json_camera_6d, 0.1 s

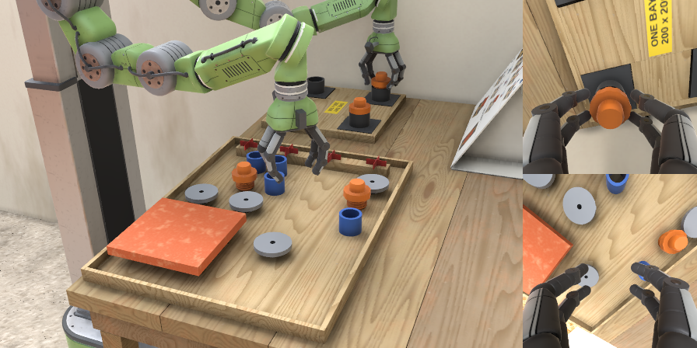R 64 -11 1244, 6 89 46, 94 -20 27, 61, tips 19 -38 147, 18 38 147, -18 38 147, -18 -38 147. L 353 -274 1884, 5 89 45, -77 -26 59, 57, tips 19 37 146, 18 -36 146, -18 -36 146, -18 36 146. Base. Camera 1515, -5 -89 -46
{"right": {"position": [0.064, -0.011, 1.244], "rotation": [-0.331, -0.414, 0.848, 0.942, -0.198, 0.271], "gripper": 0.061, "thumb": [0.019, -0.038, 0.147], "index": [0.018, 0.038, 0.147], "middle": [-0.018, 0.038, 0.147], "ring": [-0.018, -0.038, 0.147]}, "left": {"position": [0.353, -0.274, 1.884], "rotation": [-0.639, 0.379, -0.669, -0.767, -0.257, 0.588], "gripper": 0.057, "thumb": [0.019, 0.037, 0.146], "index": [0.018, -0.036, 0.146], "middle": [-0.018, -0.036, 0.146], "ring": [-0.018, 0.036, 0.146]}, "base": [0.000, 0.000, 0.000]}

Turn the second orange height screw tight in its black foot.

{"right": {"position": [0.064, -0.011, 1.244], "rotation": [-0.331, -0.414, 0.848, 0.942, -0.199, 0.271], "gripper": 0.061, "thumb": [0.019, -0.038, 0.147], "index": [0.018, 0.039, 0.147], "middle": [-0.018, 0.038, 0.147], "ring": [-0.018, -0.038, 0.147]}, "left": {"position": [0.353, -0.274, 1.884], "rotation": [-0.230, 0.455, -0.861, -0.972, -0.059, 0.228], "gripper": 0.052, "thumb": [0.019, 0.033, 0.146], "index": [0.018, -0.032, 0.146], "middle": [-0.018, -0.032, 0.146], "ring": [-0.018, 0.032, 0.146]}, "base": [0.000, 0.000, 0.000]}
